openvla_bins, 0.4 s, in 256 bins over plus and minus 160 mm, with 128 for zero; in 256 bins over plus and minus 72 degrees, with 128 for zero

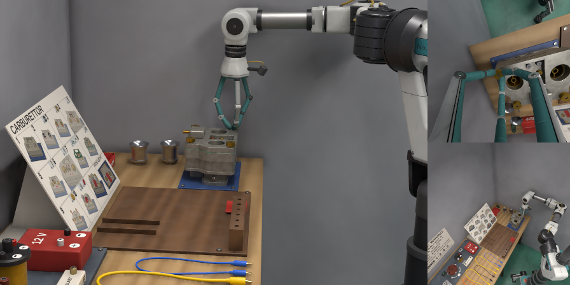R 56 -49 2044, -2 94 33, -77 19 -61, 12, tips 0 -14 199, 11 6 199, -1 11 199. Base. Camera 644, 2 -96 -28

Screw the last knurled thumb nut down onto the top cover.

127 127 128 128 128 128 19 128 115 132 146 137 134 116 143 135 128 128 128
